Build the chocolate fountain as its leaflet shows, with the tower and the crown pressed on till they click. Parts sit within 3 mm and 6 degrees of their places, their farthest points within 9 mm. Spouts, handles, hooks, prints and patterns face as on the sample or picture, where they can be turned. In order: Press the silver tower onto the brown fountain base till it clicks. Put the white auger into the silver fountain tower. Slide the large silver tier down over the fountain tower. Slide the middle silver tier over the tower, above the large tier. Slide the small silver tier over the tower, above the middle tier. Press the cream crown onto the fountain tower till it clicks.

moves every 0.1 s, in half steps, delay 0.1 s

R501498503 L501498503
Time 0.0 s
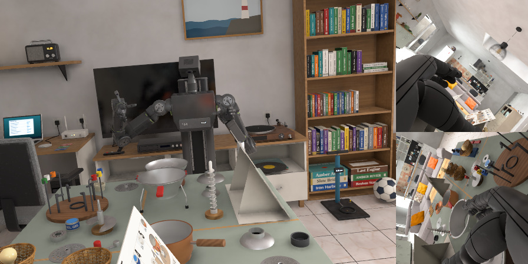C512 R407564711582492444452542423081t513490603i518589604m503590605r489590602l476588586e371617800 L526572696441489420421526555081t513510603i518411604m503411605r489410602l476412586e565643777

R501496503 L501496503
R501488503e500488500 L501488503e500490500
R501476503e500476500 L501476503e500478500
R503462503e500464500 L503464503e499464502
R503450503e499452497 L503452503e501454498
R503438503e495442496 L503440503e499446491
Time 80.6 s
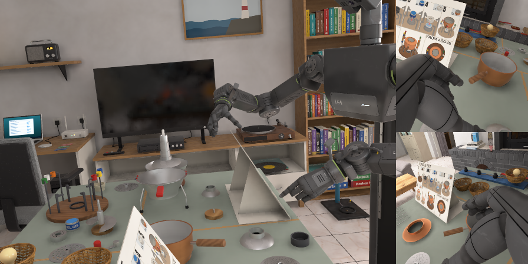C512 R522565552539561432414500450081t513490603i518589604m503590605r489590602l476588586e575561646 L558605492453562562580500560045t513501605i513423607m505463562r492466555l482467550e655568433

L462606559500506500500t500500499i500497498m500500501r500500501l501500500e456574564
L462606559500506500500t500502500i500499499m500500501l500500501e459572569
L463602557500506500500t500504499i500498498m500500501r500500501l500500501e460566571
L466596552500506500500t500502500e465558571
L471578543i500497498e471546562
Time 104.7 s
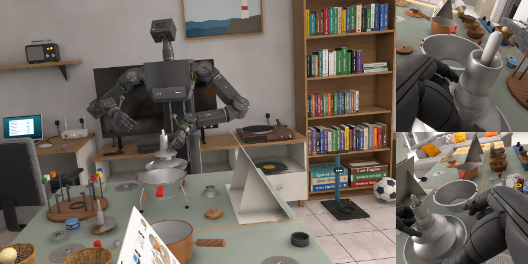C512 R413580696579561495494500400081t513490603i518589604m503590605r489590602l476588586e343568786 L456606672422559479473498596048t512501605i513419605m505463561r492466554l482467548e555573733

L587478516500494500500t500496500i500504500m500500501r500500501l500500501e568452530
L592490507500486500500i500504501e561456532
L590510494500476500500t500499500i500501500
L589532478501466498500t500499500i500501500
L586550467501458498500t500495500i500506500m500500499r500500499
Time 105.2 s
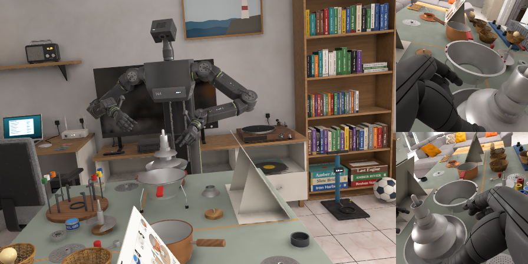C512 R413580696579561495494500400081t513490603i518589604m503590605r489590602l476588586e343568786 L474604673424559473465498594043t512499605i513423606m505463562r492466555l482467550e566566740

L587560459501452498500t500501500i500499500m500501500r500500501
L586564456501450498500t500496500i500503500m500500499r500500499e486530518
L586566456501448498500t500501500i500498500m500500501r500500501e479532512
L584566456499448496500e472534508
L584566454499446496500t500502500
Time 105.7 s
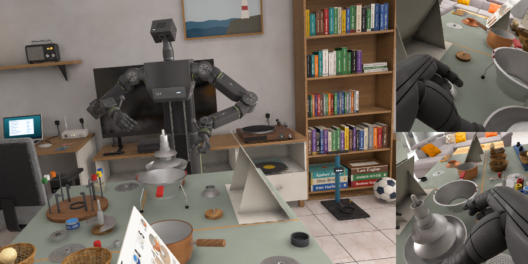C512 R413580696579561495494500400081t513490603i518589604m503590605r489590602l476588586e343568786 L492616664437560450436498577039t512496605i513425606m505464562r492466555l482467550e564571744

L584564454499448496500e458550514
L582562455501448498500e447560521
L574558461501454498500e445558520
L560548469501462498500r500500499e449548515
L540534479501472498500e459536510
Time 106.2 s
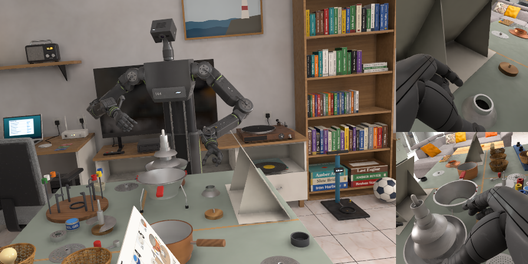C512 R413580696579561495494500400081t513490603i518589604m503590605r489590602l476588586e343568786 L509629654459561432414499551041t512497605i512424606m505464563r492466556l482467550e555581747

L522518490
hold
hold
hold
hold
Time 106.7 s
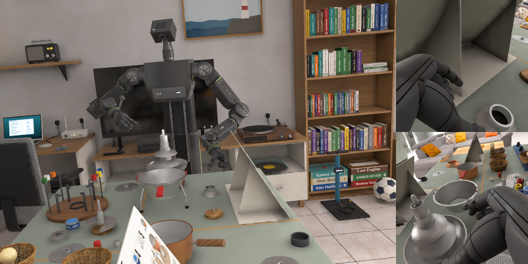C512 R413580696579561495494500400081t513490603i518589604m503590605r489590602l476588586e343568786 L513632652466561429410500543041t512498605i512424606m505464563r492466555l482467550e552584748

hold
hold
L498500499
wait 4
Lt500505500i500494500
Lt500509500i500491500
Lt501510499i501491499
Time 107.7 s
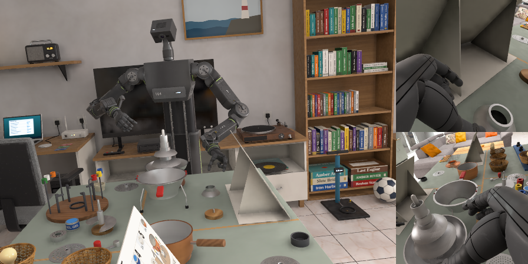C512 R413580696579561495494500400081t513490603i518589604m503590605r489590602l476588586e343568786 L513633651466561429410500543046t512500605i512420606m505464563r492466555l482467550e552584748

Lt500508498i500493498
hold
Lt500503499i500497499
hold
hold
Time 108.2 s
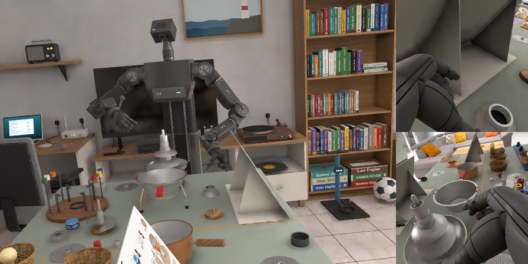C512 R413580696579561495494500400081t513490603i518589604m503590605r489590602l476588586e343568786 L513633651466561429410500543061t513511603i513411604m505464563r492466555l482467550e552584748

hold
L496508492t500490501i500505501
L491518482i500511501
L485524474501500498500t500491501i500508501
L485524474t500494500i500506500
L489516482t500495501i500503501m500500499
Lt500491501i500508501m500500498r500500499l500500499
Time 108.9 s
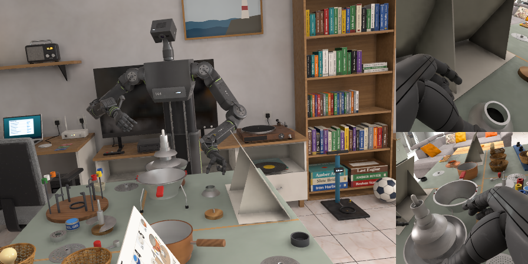C512 R413580696579561495494500400081t513490603i518589604m503590605r489590602l476588586e343568786 L511636647466562429410500543044t513499604i513422605m505464563r492466555l482467550e547586745

L499502497t500499500i500502500m500500499r500500501l500500501
hold
Lm500500501r500500501
hold
L496506494
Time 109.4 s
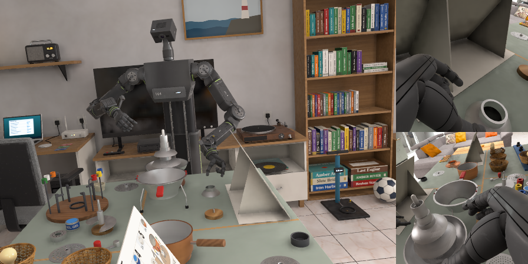C512 R413580696579561495494500400081t513490603i518589604m503590605r489590602l476588586e343568786 L510637646466562429410500543041t513497604i513424605m505464562r492466556l482467550e546586744

L490518480498502499500
L483532463e445518480
L477544448
L473546447
L477540455
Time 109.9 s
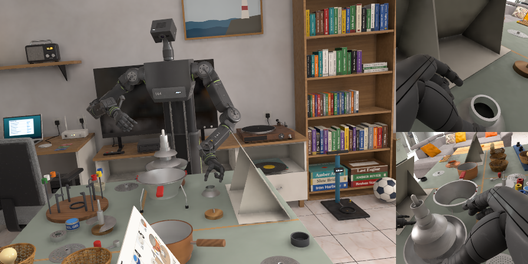C512 R413580696579561495494500400081t513490603i518589604m503590605r489590602l476588586e343568786 L507644639466561429410501544041t513497604i513424605m505464562r492466556l482467550e536589740

L483528467e443506475
L491516482e458508488
L496508492t500495500i500505500
L499504497
Lt500495500i500505500
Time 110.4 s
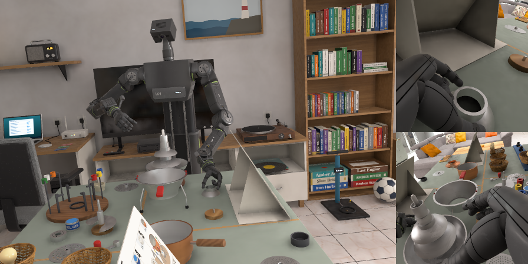C512 R413580696579561495494500400081t513490603i518589604m503590605r489590602l476588586e343568786 L504648634466561429410501544036t513494604i513428605m505464562r492466556l482467550e528590737

L501502498499500502500t500496500i500505500
L500500500t500497500i500505500
Lt500496500i500505500
Lt500496500i500505500
Lt500496500i500499500
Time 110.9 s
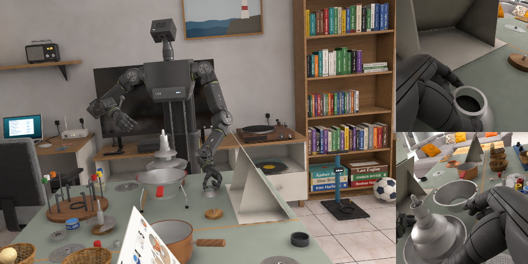C512 R413580696579561495494500400081t513490603i518589604m503590605r489590602l476588586e343568786 L504648634465561429410500544028t513489604i513433605m505464562r492466556l482467550e527590736

Lt500499500i500501500
Lt500496500i500506500m500500499r500500499l501500499
Lt501491499i501511499m500500497r500500497l501500498
Lt501488499i501513498
Lt501488498i501511498m500500497l500500498
Lt501486498i501513498m500500497r500500498l500500498
L502496501i501512498r500500498
L501480503m500500497r500500498l501500498
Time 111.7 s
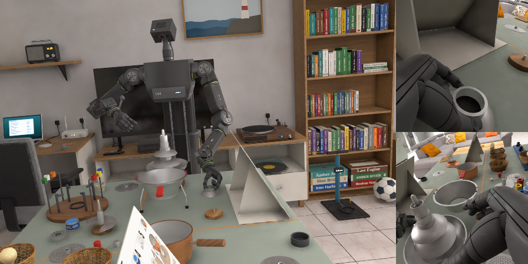C512 R413580696579561495494500400081t513490603i518589604m503590605r489590602l476588586e343568786 L504648634465561429410500544026t513488604i513436605m505463557r492466552l482467547e527590736

L499462502r500500498
L491436510500506500500
L479414519500512500500m500500498r500500498l500500498
L463394530500522500500e565488521
L450384538500530500500e568480518
